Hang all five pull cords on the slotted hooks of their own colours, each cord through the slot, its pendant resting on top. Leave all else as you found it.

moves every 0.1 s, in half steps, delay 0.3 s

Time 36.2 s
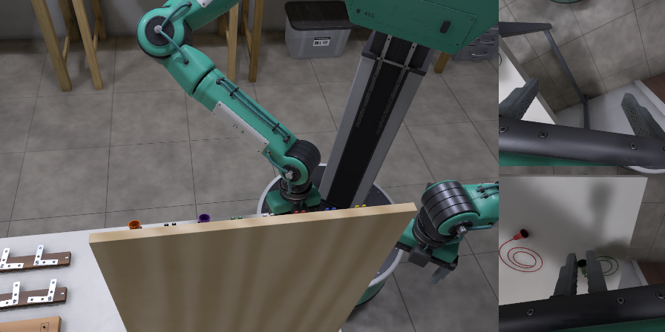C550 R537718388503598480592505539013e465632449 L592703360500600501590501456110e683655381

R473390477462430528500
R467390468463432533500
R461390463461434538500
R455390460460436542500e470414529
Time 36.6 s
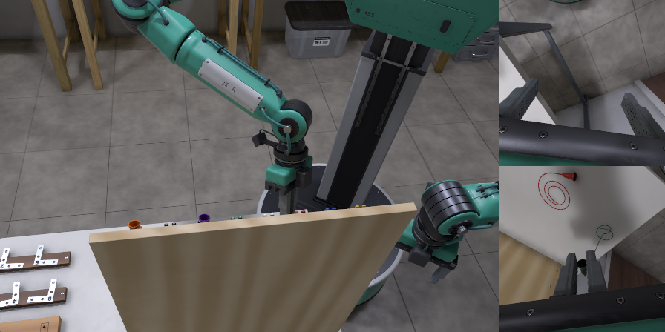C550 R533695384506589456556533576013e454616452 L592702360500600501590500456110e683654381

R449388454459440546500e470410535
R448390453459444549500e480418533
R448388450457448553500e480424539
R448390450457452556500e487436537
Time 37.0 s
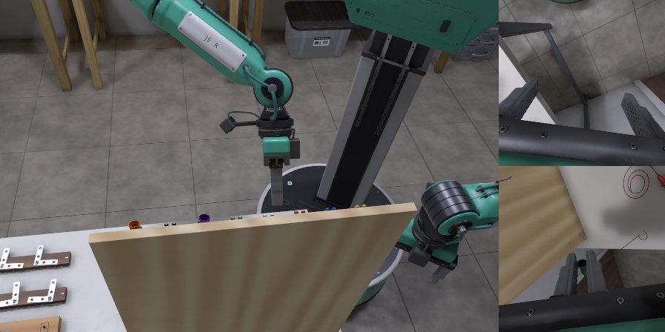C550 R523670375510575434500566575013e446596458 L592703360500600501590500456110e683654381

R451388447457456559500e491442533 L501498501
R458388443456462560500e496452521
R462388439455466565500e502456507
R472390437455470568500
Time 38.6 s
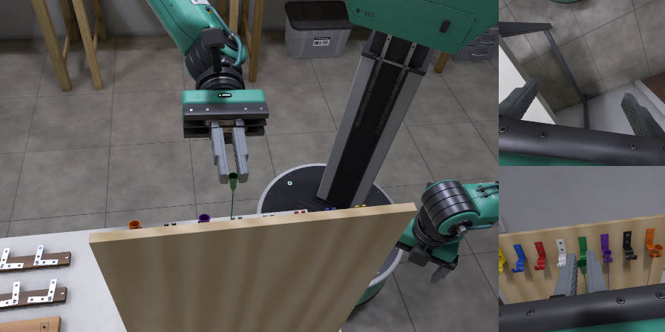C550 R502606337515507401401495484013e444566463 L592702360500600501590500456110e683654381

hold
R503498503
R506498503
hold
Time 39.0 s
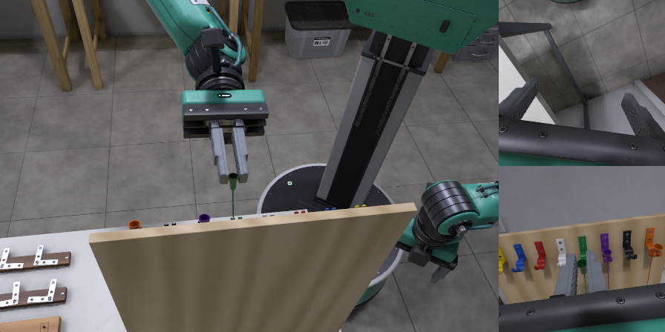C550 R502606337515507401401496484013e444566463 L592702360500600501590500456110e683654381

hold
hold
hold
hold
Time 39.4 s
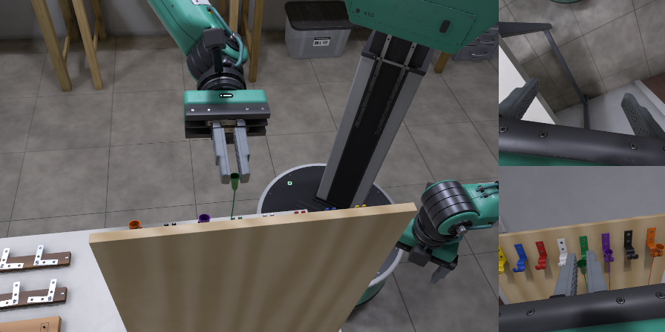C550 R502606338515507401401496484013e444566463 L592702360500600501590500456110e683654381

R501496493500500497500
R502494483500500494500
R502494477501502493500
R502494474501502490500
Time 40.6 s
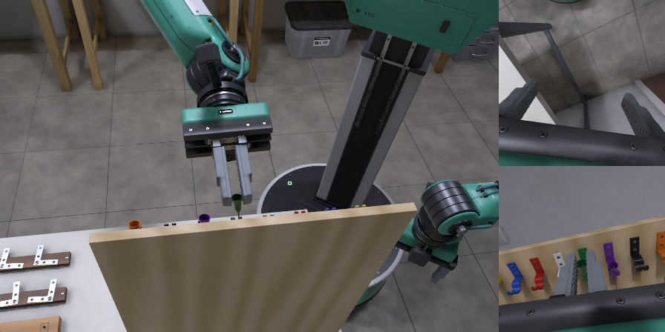C550 R503605328516507401401505485013e446568456 L592702360500600501590500456110e683654381

R503512500
R503512500
R501510501
R501508501
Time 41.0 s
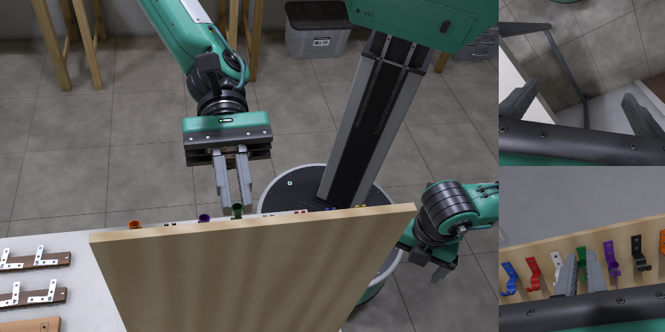C550 R503607326515507401401505485013e447569455 L592702360500600501590500456110e683654381

hold
hold
hold
hold
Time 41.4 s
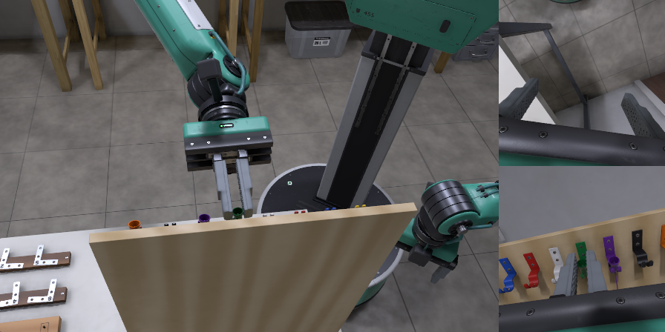C550 R504608326515506401401505485013e447571454 L593702361500600501590500456110e683654381

hold
hold
hold
hold
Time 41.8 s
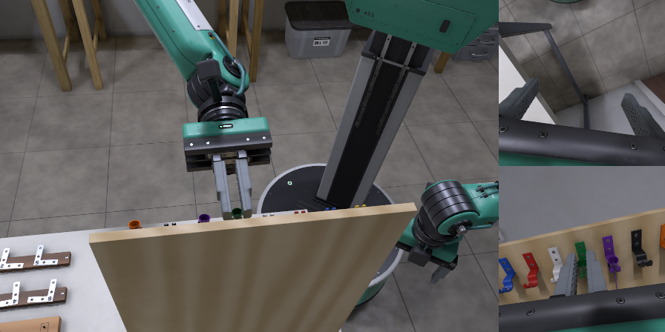C550 R503609326515506401401505485013e447572454 L592703361500600501590500456110e683654381

hold
hold
hold
hold
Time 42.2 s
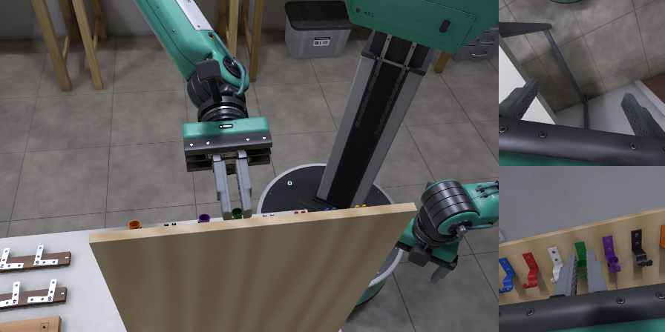C550 R503609326515506401401505485013e447572454 L592702361500600501590500456110e683654381

hold
hold
hold
hold
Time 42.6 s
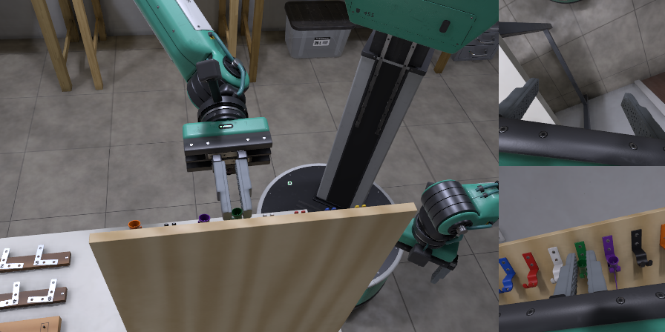C550 R503609326515507401401505485013e447571454 L592702361500600501590500456110e683654381

hold
hold
hold
hold
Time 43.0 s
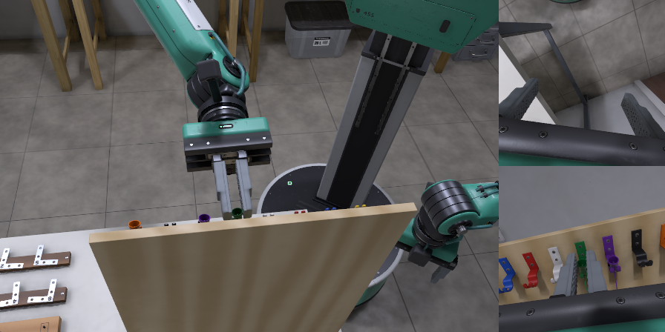C550 R503609326515506401401505485013e447571454 L592702361500600501590500456110e683654381

hold
hold
hold
hold
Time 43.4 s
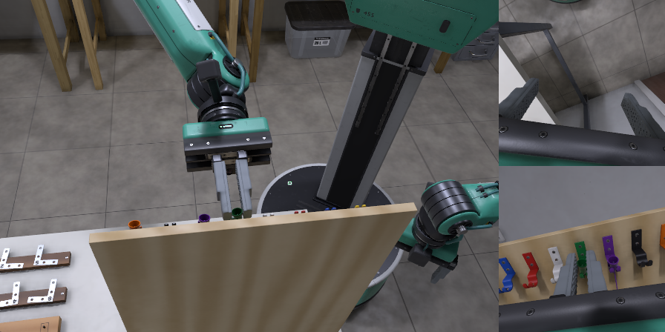C550 R503609326515507401401505485013e447571454 L592702361500600501590500456110e683654381

hold
hold
hold
hold
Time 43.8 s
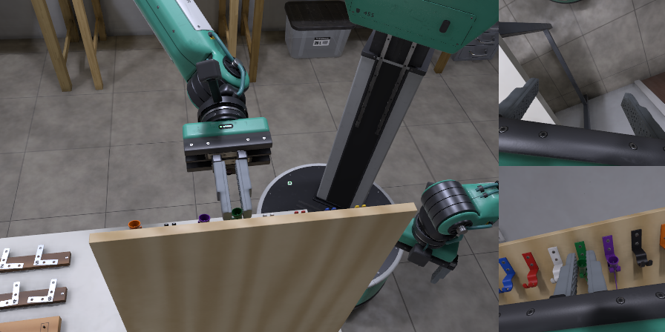C550 R503609326515507401401505485013e447571454 L592702361500600501590500456110e683654381

hold
hold
hold
hold
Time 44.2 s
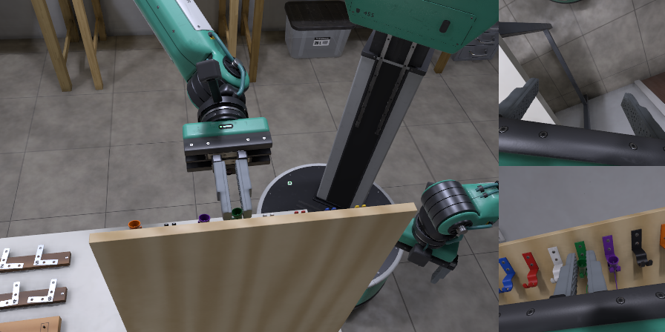C550 R503609326515507401401505485013e447571454 L592702361500600501590500456110e683654381

hold
hold
hold
hold
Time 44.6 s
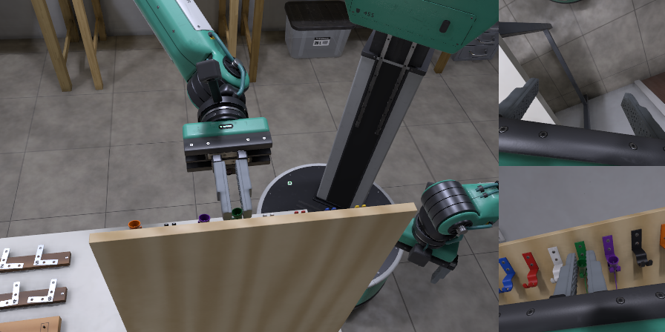C550 R503609326515507401401505485013e447571454 L592702361500600501590500456110e683654381

hold
hold
hold
hold
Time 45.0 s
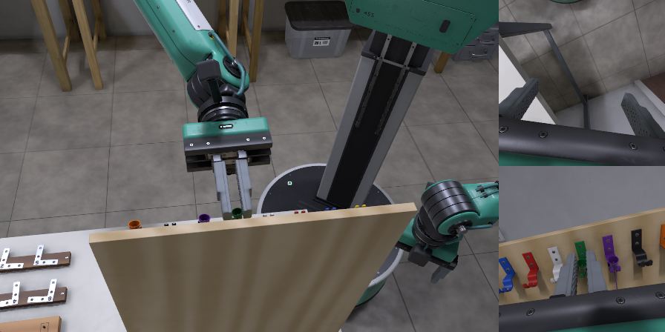C550 R503609326515507401401505485013e447571454 L592702361500600501590500456110e683654381

hold
hold
hold
hold
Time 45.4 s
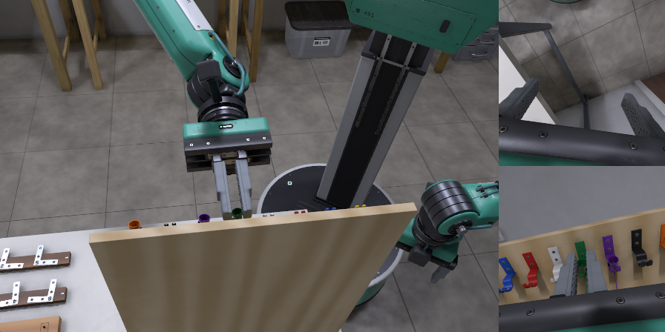C550 R503609326515507401401505485013e447571454 L592702361500600501590500456110e683654381

hold
hold
hold
hold
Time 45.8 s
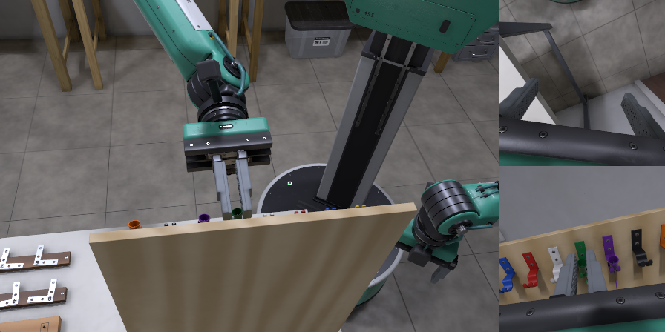C550 R503609326515507401401505485013e447571454 L592702361500600501590500456110e683654381

hold
hold
hold
hold
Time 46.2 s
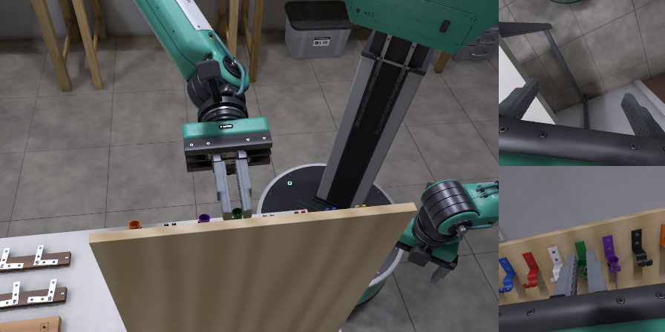C550 R503609326515507401401505485013e447571454 L592702361500600501590500456110e683654381

R503498503500500503500
R503494506500500508500
R503494506499500513500
R503494506499498513500
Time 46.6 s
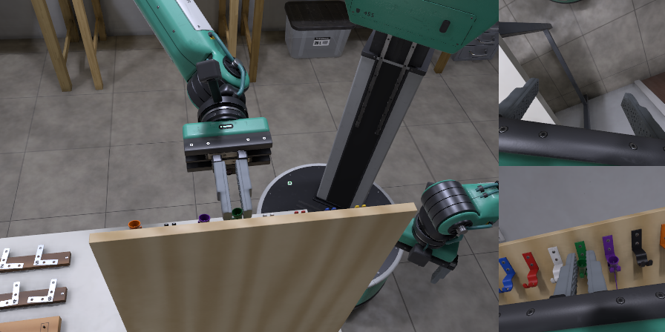C550 R503609326515507401401505485013e447571454 L592702361500600501590500456110e683654381

R503498506499498510500
R502502504
R502506504
R500504503
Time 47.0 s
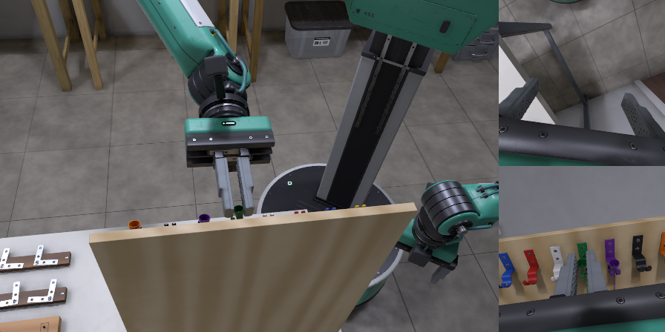C550 R504608327515507401401496484013e447569454 L592703360500600501590500456110e683654381

hold
R501502501
hold
hold
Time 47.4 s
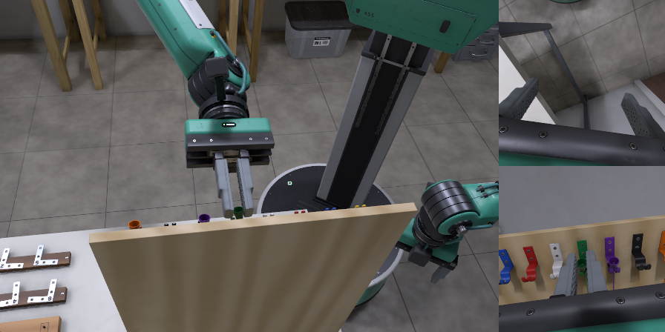C550 R504609327515507401401495484013e447570454 L592702360500600501590500456110e683654381

hold
hold
R502494504
R502488507
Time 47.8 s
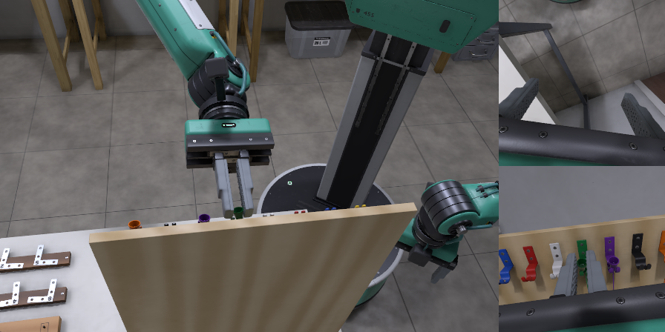C550 R504609327515507401401495484013e447570454 L592702361500600501590500456110e683654381

R500482508
R500480508e503484500
R499482513
R500486517
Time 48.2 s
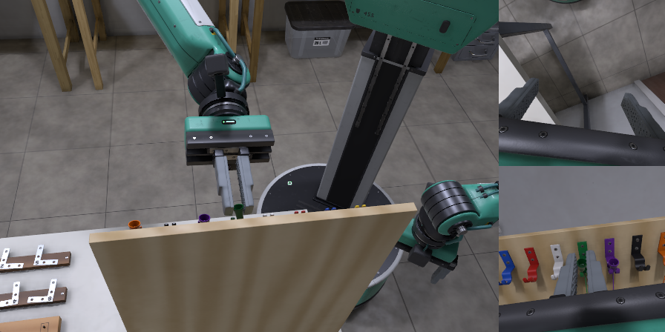C550 R504608328516507401401495484013e447569454 L592703360500600501590500456110e683654381

R498494523
R496498527
R498500526
R499502524
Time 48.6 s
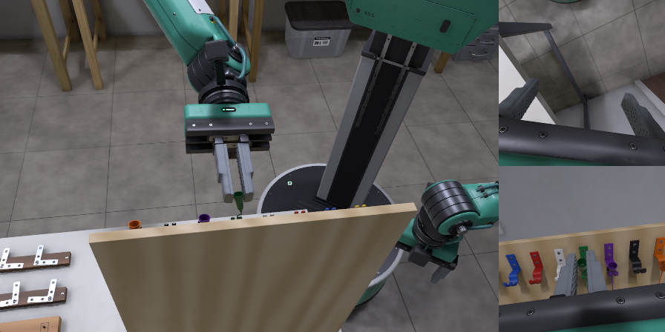C550 R503605330516507401401495484013e447565456 L592702360500600501590500456110e683654381

hold
R502500504
R501498501
hold
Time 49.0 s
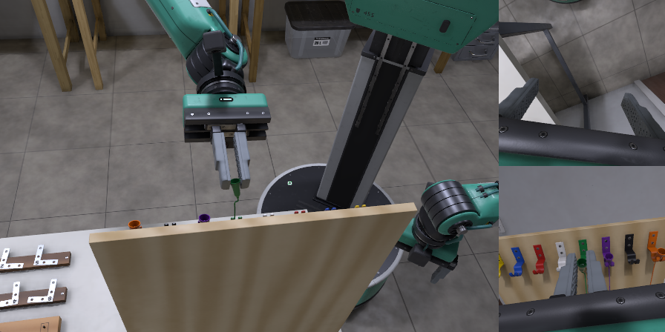C550 R502605335515507401401495484013e445566461 L592702361500600501590500456110e683654381

hold
hold
R504494496509500508500
R507488487519498518500
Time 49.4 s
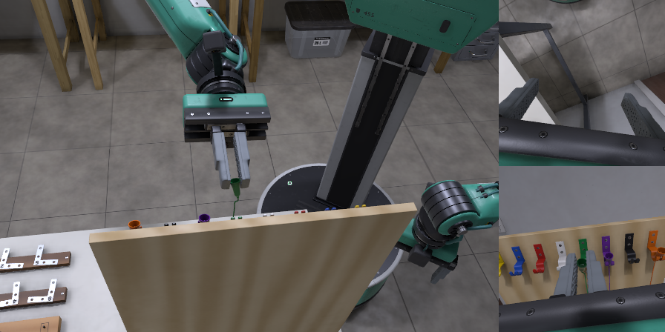C550 R502605335516507401401495484013e445566461 L592703360500600501590500456110e683654381

R512486481523498519500
R512488479522498518500
R505492480513498512500
R502496483
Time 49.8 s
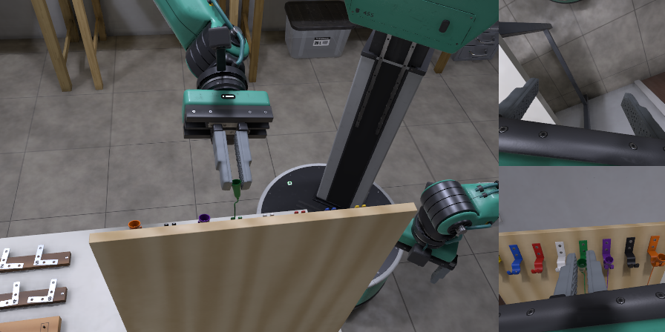C550 R503604333516517403402488482013e447559459 L592702361500600501590500456110e683654381

R501502487
R501506490
R500508494
R499510499
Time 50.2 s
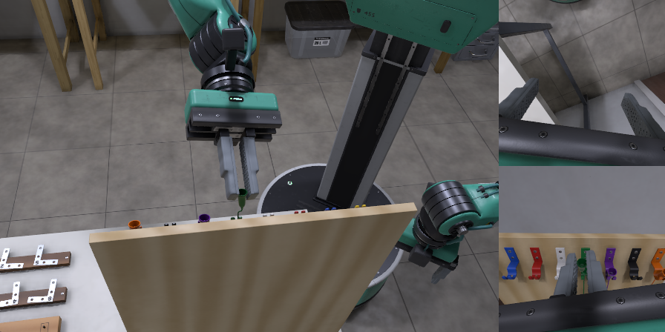C550 R504603329515526405404483480013e454546454 L593703360500600501590501456110e683654381

R499510501
R499510501
R499508501
R500504503
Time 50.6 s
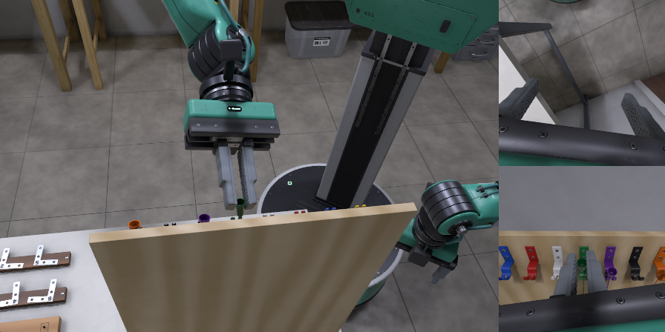C550 R504606327515526405404483480013e454548452 L592702360500600501590500456110e683654381

R501504501
R501504501
hold
hold
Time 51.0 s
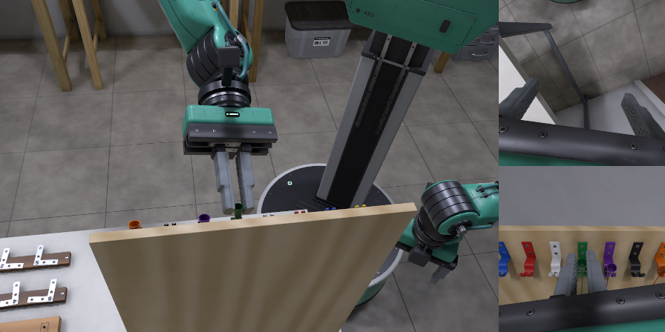C550 R504608327515526405404483480013e453550451 L592702360500600501590500456110e683654381

hold
hold
hold
R500500503
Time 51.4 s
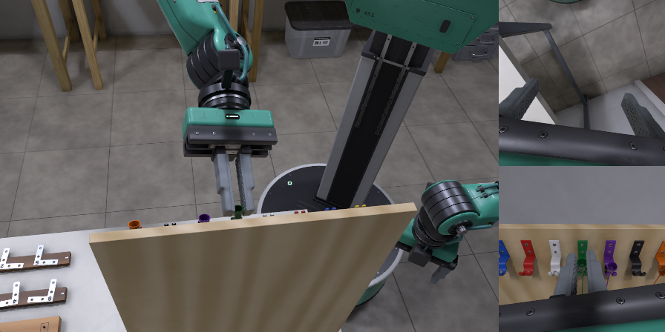C550 R504608327515526405404483480013e453551451 L592703360500600501590500456110e683654381

hold
R499502501
R501504501
R501504501
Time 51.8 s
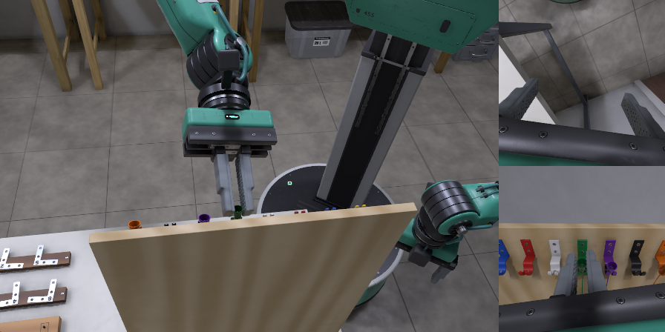C550 R504609327515526405404483480013e453551451 L592702360500600501590500456110e683654381

hold
hold
hold
hold
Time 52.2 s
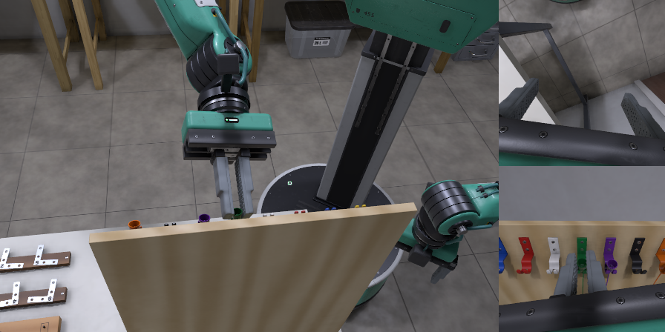C550 R503610326515526405404483480013e453552451 L592703360500600501590500456110e683654381

hold
hold
hold
hold
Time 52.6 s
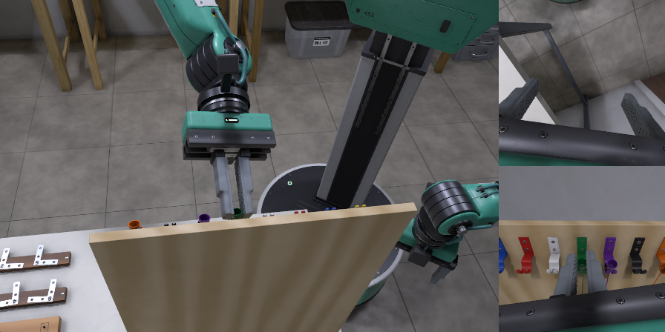C550 R503610326515526405404483480013e453552451 L592702360500600501590500456110e683654381

hold
hold
hold
hold
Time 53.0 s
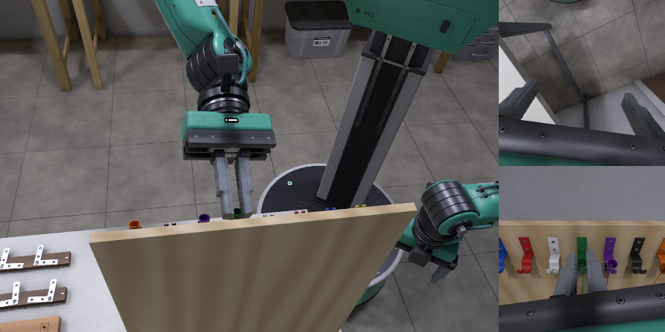C550 R503610326515526405404483480013e453552451 L592702360500600501590500456110e683654381

hold
hold
hold
hold
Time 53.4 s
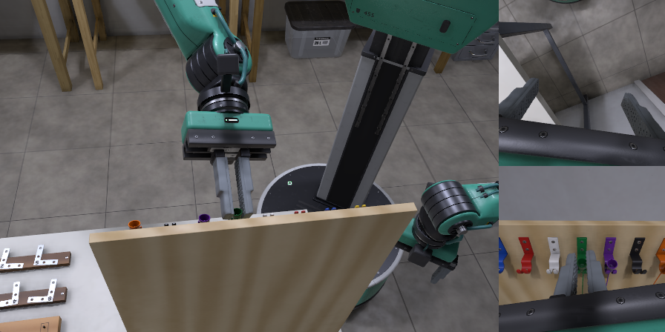C550 R503610326515526405404483480013e453552451 L592703360500600501590500456110e683654381

hold
R500498503501500501510
hold
R503498503
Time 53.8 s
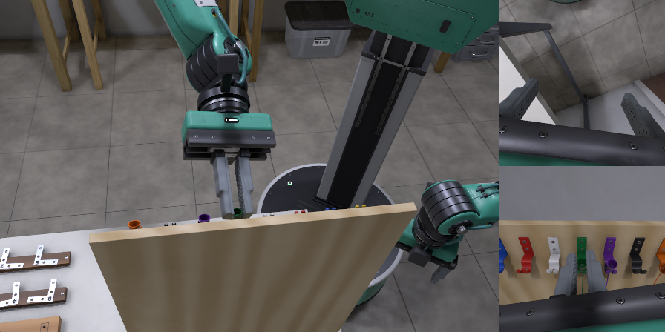C550 R503610326515526405404483480013e453552451 L592703360500600501590500456110e683654381

hold
hold
hold
R500498506
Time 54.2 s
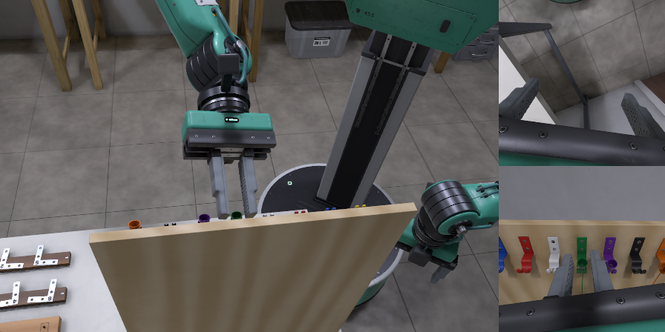C550 R503610327515526405404482480023e453551451 L592702360500600501590500456110e683654381

R500498511
R498496526
R495496540
R493496554501502496500
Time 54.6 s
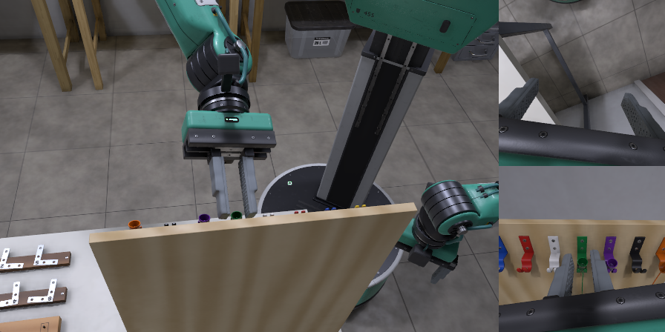C550 R503610327515527405404482480023e453551451 L592703360500600501590500456110e683654381

R493496562503506491500e477508547
R493502557508512483500e481508540
R494512550515520470500e489508526
R499528535520530459500e495504509
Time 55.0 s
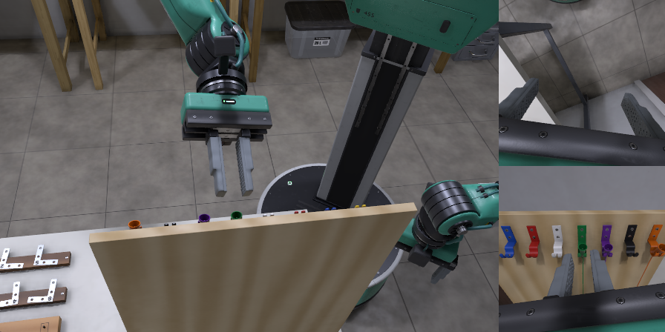C550 R502609336514527405403485481023e450551458 L592702360500600501590500456110e683654381

R503542525524536449521
R508556521524542443500
R508568524523548441500
R508576530521552440500
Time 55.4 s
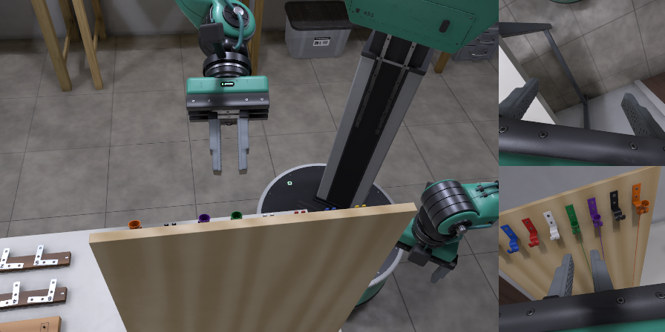C550 R501614346505537407401512499024e447552464 L592702361500600501590500456110e683654381

R511578532520554442500e501552467
R514582538516558443500e502560466
R515580539514558445500e502562472
R514580541513560446500
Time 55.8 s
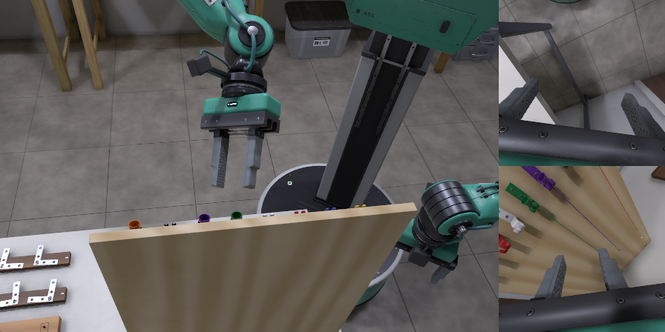C550 R502630352492553416423551540044e447560459 L592702360500600501590500456110e683655381

R514580544512564447500
R515582545509568447500
R517580543506568450500e510574484
R517582546507570452500e511574488
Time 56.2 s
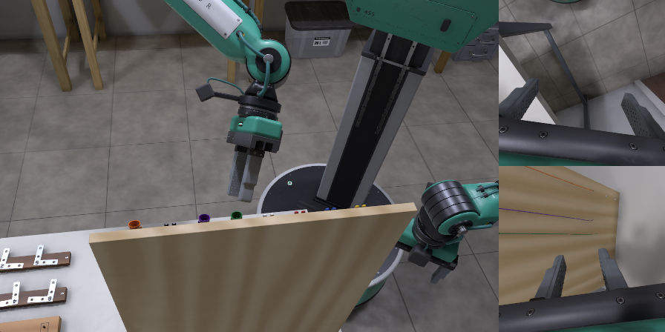C550 R505648360481568429476567571044e447574453 L592702360500600501590500456110e683654381

R517580543506572453500e511574494
R518580545505574455500
R518580545505576457500
R517580543505578460500
